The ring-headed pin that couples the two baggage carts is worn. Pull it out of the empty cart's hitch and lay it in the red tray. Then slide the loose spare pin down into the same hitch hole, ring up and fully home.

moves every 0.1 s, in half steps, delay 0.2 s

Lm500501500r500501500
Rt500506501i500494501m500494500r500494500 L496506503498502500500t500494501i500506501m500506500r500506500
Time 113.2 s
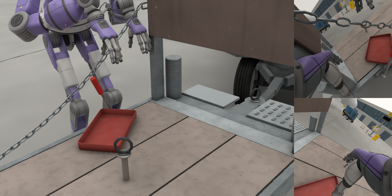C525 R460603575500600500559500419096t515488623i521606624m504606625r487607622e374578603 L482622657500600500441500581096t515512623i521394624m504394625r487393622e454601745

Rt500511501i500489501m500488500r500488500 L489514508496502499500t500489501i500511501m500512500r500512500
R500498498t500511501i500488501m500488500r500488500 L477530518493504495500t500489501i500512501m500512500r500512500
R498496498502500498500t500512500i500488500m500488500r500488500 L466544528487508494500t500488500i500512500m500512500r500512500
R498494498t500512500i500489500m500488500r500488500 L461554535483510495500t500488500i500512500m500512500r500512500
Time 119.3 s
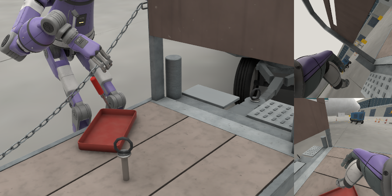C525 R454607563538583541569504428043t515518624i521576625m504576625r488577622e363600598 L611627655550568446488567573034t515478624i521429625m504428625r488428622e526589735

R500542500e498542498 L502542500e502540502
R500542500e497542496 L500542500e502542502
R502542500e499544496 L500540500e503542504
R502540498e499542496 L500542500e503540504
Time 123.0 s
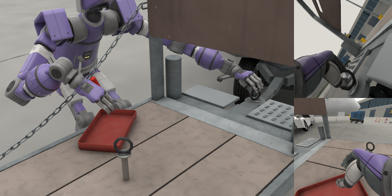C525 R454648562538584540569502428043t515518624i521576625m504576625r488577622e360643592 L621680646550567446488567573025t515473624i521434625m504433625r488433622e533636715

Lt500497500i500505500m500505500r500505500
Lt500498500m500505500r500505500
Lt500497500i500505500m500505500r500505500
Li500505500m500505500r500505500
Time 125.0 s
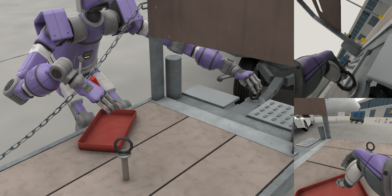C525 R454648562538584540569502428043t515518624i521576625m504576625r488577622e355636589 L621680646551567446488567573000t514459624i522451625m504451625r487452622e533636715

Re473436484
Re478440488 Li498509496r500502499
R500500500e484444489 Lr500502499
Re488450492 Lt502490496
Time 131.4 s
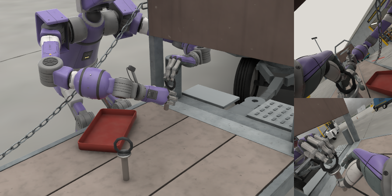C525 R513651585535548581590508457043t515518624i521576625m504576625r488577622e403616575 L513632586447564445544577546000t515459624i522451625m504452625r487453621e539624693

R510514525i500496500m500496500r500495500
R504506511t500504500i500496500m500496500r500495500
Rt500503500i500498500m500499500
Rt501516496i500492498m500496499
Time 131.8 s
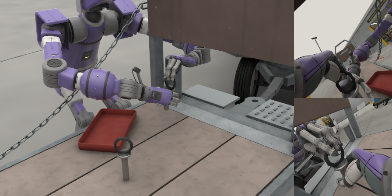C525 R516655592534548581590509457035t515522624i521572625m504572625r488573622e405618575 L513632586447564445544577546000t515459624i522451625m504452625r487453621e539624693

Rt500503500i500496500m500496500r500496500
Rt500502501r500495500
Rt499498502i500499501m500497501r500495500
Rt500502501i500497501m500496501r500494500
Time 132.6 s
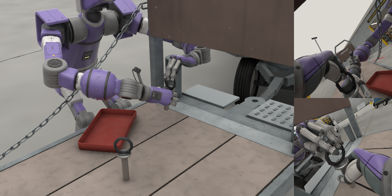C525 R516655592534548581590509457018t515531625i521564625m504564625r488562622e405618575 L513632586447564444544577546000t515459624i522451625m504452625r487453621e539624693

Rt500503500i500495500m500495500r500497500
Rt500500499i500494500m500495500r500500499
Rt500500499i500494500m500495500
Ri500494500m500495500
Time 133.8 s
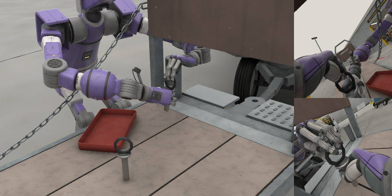C525 R516655592534547581590509457000t514542622i518550624m504549622r488557621e405618575 L513632586447564444544577546000t515459624i522451625m504452625r488453621e539624693

Rt504512496i503487495m500499500
Rt504515495i501486494m500498500 Lt503490497i499506498
Rt504515494 Lt501497499i500502499m500501500
Rt503519491i499485492m500497498r500499500 Lt500501500i500499500m500499500r500499500
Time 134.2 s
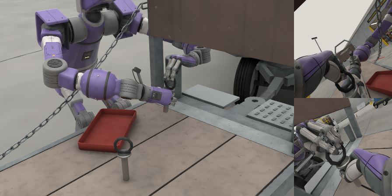C525 R516655592534548581590509457000t515542622i520550624m504549623r488554620e405618575 L513632586447564444544577546000t515459624i522451625m504452625r488453621e539624693

Rt504521490i500483492m500496498r500498499 Lt500501500m500498500
Rt505523490i501481491m501495498 Lt500501500i500497501m500497500r500497500
Rt505525487i499479489m501494497r500498499 L500500500t500501499i500496501m500497500r500497500
Rt505528485i497478488m501493496 Lt501504499i500493500m500492500r500492500
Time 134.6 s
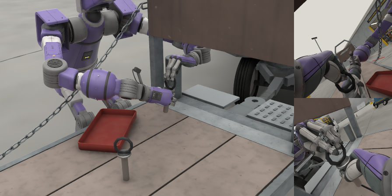C525 R516655592534547581590509457000t514544622i521550625m504549623r488553620e405618575 L513632586447564444544577546000t514463625i522452625m504451625r488453621e539624693

Rt506530482i497479489 Lt500511499i501481500m500487500r500487501
Ri497478489m500492496r500499500 Lt500518499i500481500m500486500r500483501
Rt505523487i497482491m500494497 Lt500518500m500487501r500488500
Rt504519491i498484493m500495498r500500501 Lt500511500r500491500
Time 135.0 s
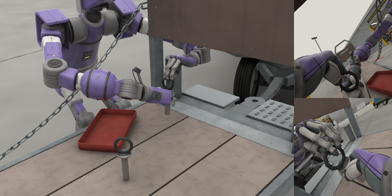C525 R516655592534547581590509457000t514546621i522550625m505549623r488552620e405618576 L513632586447564445544577546014t515470624i522440625m504441624r488442622e539624693

Rt504512495i498488495m501497499r500501501 Lt500500501
R500498498t503510496i499489496m501497499 L500500502t500498501i499497500m500496500r500495500
R492498491t504512495 L507500507t500497501m500496500r500495500
R481498481498500502500i499488495 L518500513t500498500
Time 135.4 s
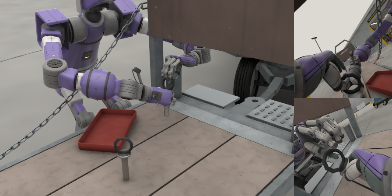C525 R516655592534547581590509457000t513545622i520551626m504549624r488552620e405618576 L513632586447564445544577546037t515482624i521430626m504431625r488431622e539624693

R458498469495500505500e470478489 L539504516503494504500r500498500
R441500463490496510500 L557506515503488508500
R432502471480494516500t503513495 L570508506506484511500
R435504485473492521500 L574510495506480511500
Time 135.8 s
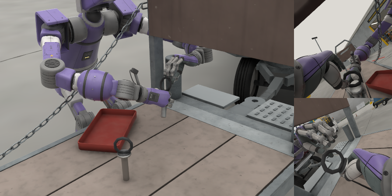C525 R509655587533550580590510457000t514544622i522550625m504549624r488552621e399615574 L519633589447564444542577548037t515480624i521428626m504427625r487426622e539624696

R436502493472490525500 L573510490506480511500
R434504493472490525500t504517492i498487494m500496498r500499500 L567510491506480511500t500499500i500501500r500502500
R427506490470490525500t504521490i498485493m500494497e467436496 L550506494503486508500t500498500m500501500
R421508487470490525500t505524488i498482492m500493497r500498499e463438498 L530504497503492504500
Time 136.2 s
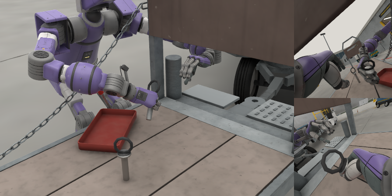C525 R495657584520568571590516460000t514545622i522550625m504549624r488552621e391604571 L534635588450562439528578556037t515479624i521428626m504427625r487427622e539624695

R412508483470490525500t506527485i498479490m501492496r500498499e460442503 L514502498500496502500
R408510481472490525500t506523488i499481491m501494496 L506502499
R403510478472490525500t506526486i498479490m501493496 L500500500500498500500
R401514478472490525500t506529483i497478488m501492495r500499500
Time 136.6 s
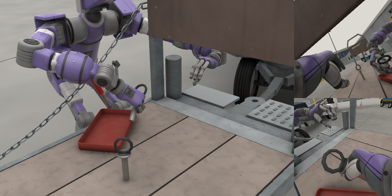C525 R477660580502583555589523461000t514546622i521550626m504549624r488550620e381592572 L540636587451561437522578558034t515478624i521429626m504428625r488428622e539624695

R409512479474492525500t507530481i497478488 L500500500
R420508481477492522500t507530482i497477488m502491496r500499500e455496510
R443506487482494515500m502491495r500499500e465506508
R464504492490496510500i497477488r500499500e474510504
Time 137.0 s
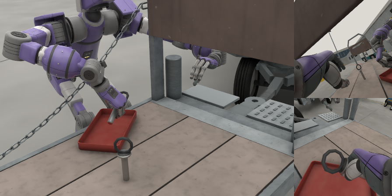C525 R456663575484591538587531461000t513547621i521549625m503549624r488549620e371588574 L540636587452561437522578559034t515478624i521429626m504428625r488428622e539624695

R485500496r500499500e490506502 Le502496500
R493500497498498502500r500499500e494508501
Rt504530482i496475487r500499500e498504500
Rr500498500
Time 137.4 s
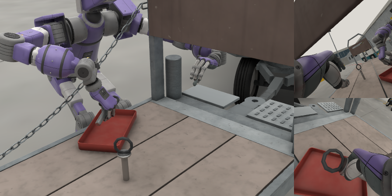C525 R449664573478592531586533461000t516547622i522551626m508549624r488548620e367590574 L541636587452561437522578559034t515478624i521429626m504428625r488428622e539623695

R500500500
hold
Rr501498499
hold
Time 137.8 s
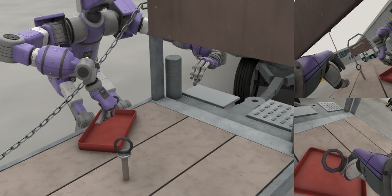C525 R449664573478593531586533461000t516547622i522551626m508549624r488547620e367591574 L540636587452561437522578559034t515478624i521429626m504428625r488428622e539623695

R502502502t504530482
R502510502r499500500
R502526502i496475487r500501500
R502540502
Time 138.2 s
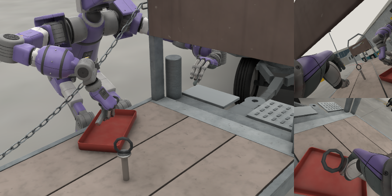C525 R449665573478593531586533461000t516547621i522551626m508549624r489546619e367591574 L540636587452561437522578559034t515478624i521429626m504428625r488428622e539624695

R503546504498500500500r500499500
R500546502r500499500
R500538502t503530482e510510498
R500528500r500499500
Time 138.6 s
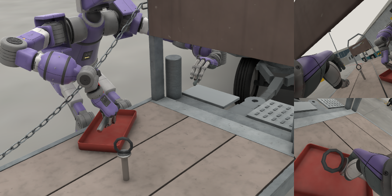C525 R450675573477593530586534461000t515547622i522551626m508549624r488546620e369595573 L540636587452561437522578559034t515478624i521429626m504428625r488428622e539624695

R502516500t501516492i498487494m498494497
Rt501500500i500500501m500499500r499500500
Rt500499500i500501500m501501500r500501500
Rt500498500i499502500m501502500r500502500
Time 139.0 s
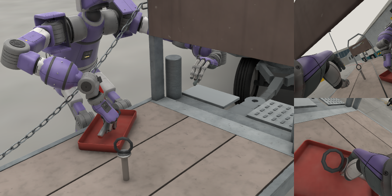C525 R450679573477593530586534461000t516546622i524551626m507549625r488546620e371597573 L540636587452561437522578559034t515478624i521429626m504428625r488428622e539623695

Rt499499499i500503500m501503499r500503500
Rt499498500i500504500m501504500r500504500
Rt498488501i499511499m500509500r500511501
Rt498478502i499518497m499513501r500515501
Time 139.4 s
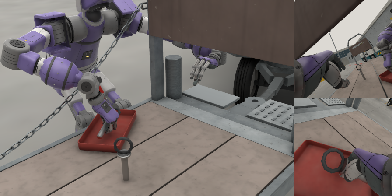C525 R450679573477593530586533461000t517543622i523554627m508551624r488549620e371597573 L540636587452561437522578559034t515478624i521429626m504428625r488428622e539623695

Rt499472502i498526495m498515501r499520502
Rt500479501m498512500r500513500
Rt500494501i499505501m497509500r500510500
Rt500504500i500495502m498505500r500504500
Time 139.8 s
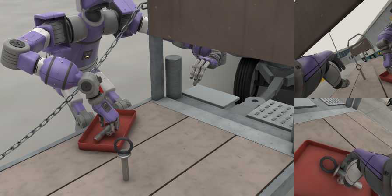C525 R450679573478593530586533461042t515516624i521578623m507568625r487569622e371596573 L540636587452561437522578559034t515478624i521429626m504428625r488428622e539623695

Rt500507500m498502500
Ri500495501
hold
hold
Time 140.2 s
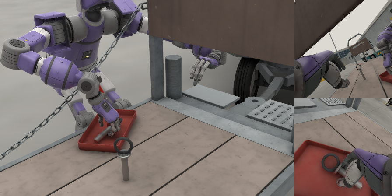C525 R450679573478593530586533461038t515521624i521573625m504573625r487573622e371596573 L540636587452561437522578559034t515478624i521429626m504428625r488428622e539623695

Ri500499500
R500494498t500498500i500501500m500502500r500502500
R501484496i500502500
R502464489
R505444481502502498500
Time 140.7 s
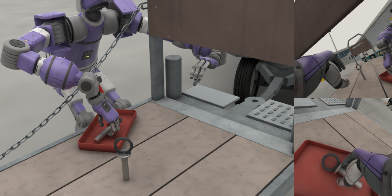C525 R450678573478593530586533461038t515520624i521573626m504573625r487574622e370596573 L540636587452561437522578559034t515478624i521429626m504428625r488428622e539623695

R502432475503508491500
R497432472503516483500
R494442475506522477500t500495500i500506500m500505500r500505500e450490517
R490452477506524475500t500492500i500508500m500508500r500508500
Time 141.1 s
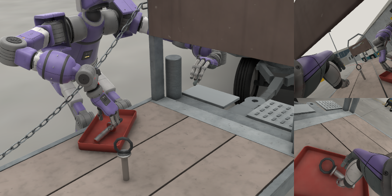C525 R450666569483593532586530458040t515519624i521574626m504574625r487575622e365593575 L540636587452561437522578559034t515478624i521429626m504428625r488428622e539623695

R488458478508524474500
R488462480508524474500
R488464478507526472500
R488462480506526473500
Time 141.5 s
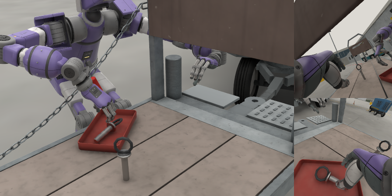C525 R449656564506593537582517445055t515512624i521581626m504582625r487583622e354593579 L540636587452561437522578559034t515478624i521429626m504428625r488428622e539623695

R488462480506526473500
R488464480508524474500
R488464480508524474500
R488464480507526472500
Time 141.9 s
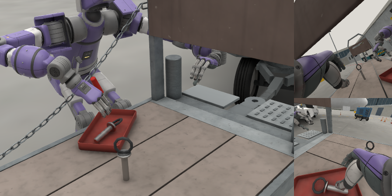C525 R448648560531587538572504430056t515511624i521582626m504582625r487583622e344595584 L540636587452561437522578559034t515478624i521429626m504428625r488428622e539623695

R484466478506526473500
R477470471502526475500
R465478459498528478500
R452486447494530479500
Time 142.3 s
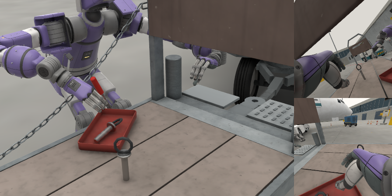C525 R446640555554577534558495418056t515511624i521582626m504582625r487583622e337597590 L540636587452561437522578559034t515478624i521429626m504428625r488428622e539623695

R449496438494530479500
R453508427495530481500
R470522422499526482500
R494534420505522481500
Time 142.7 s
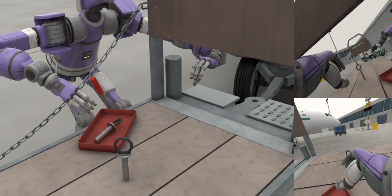C525 R437637542572568518537485408056t515511624i521582626m504582625r487583622e331599596 L540636587452561437522578559034t515478624i521429626m504428625r488428622e539623695

R513542421509520480500
R524544427511516482500
R529546432511514484500
R529546432511514484500
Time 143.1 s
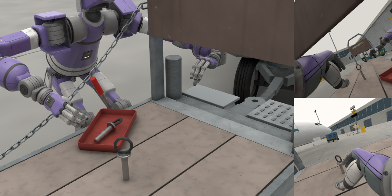C525 R437644526582557508520485403056t515511624i521582626m504582625r487583622e339601589 L540636587452561437522578559034t515478624i521429626m504428625r488428622e539623695

R529546430511512484500e570522456
R530546428511512484500e576524459
R531546432511512484500
R529542434511514484500
